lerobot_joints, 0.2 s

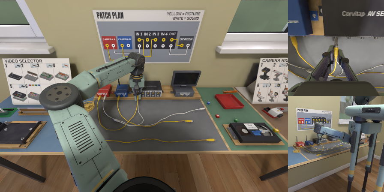R joints -49 103 91 88 -103 -89 -40, 787 41 71, 1 0 -100, 1 -100 0, 11. Torso joints 574. Base. Head 0 41. Camera 240 0 552, 76 0 -66, 0 -100 0
{"j1.pos": -48.7, "j2.pos": 103.0, "j3.pos": 91.0, "j4.pos": 88.0, "j5.pos": -102.6, "j6.pos": -89.2, "j7.pos": -39.5, "grip.pos": 9, "t1.pos": 573.9, "forward.pos": 0.0, "left.pos": 0.0, "turn_left.pos": 0.0, "pan.pos": 0.0, "tilt.pos": 40.9}

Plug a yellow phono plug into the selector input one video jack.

{"j1.pos": -48.2, "j2.pos": 102.6, "j3.pos": 90.9, "j4.pos": 86.4, "j5.pos": -102.2, "j6.pos": -89.0, "j7.pos": -38.6, "grip.pos": 0, "t1.pos": 573.9, "forward.pos": -0.1, "left.pos": 0.0, "turn_left.pos": 0.0, "pan.pos": 0.0, "tilt.pos": 40.9}
